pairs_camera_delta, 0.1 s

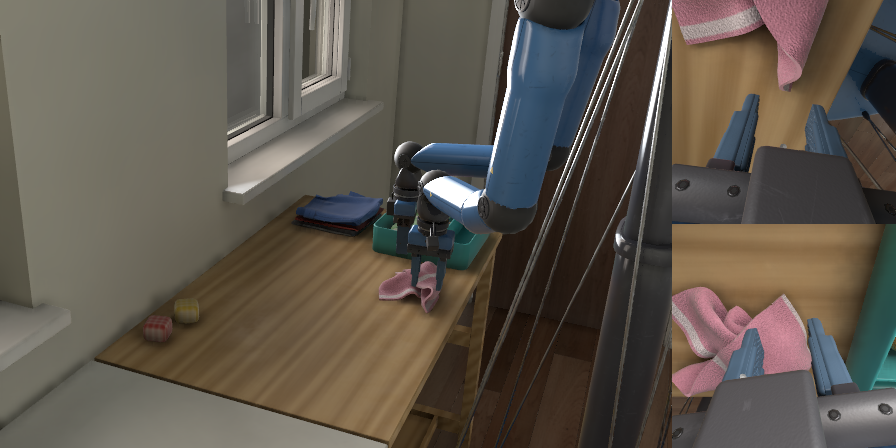R 165 51 1948, -4 93 37, 20 -35 92, 42. L 203 128 1769, -4 92 39, 96 15 -25, 44. Base. Camera 875, 4 -92 -39

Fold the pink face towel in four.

R: position x=+0 y=+8 z=+3 rotation rx=-0.2 ry=-6.5 rz=-2.7 | L: position x=+1 y=+7 z=+5 rotation rx=+0.0 ry=+0.5 rz=+0.2 | base forward=+0 left=+0 turn_left=+0.0
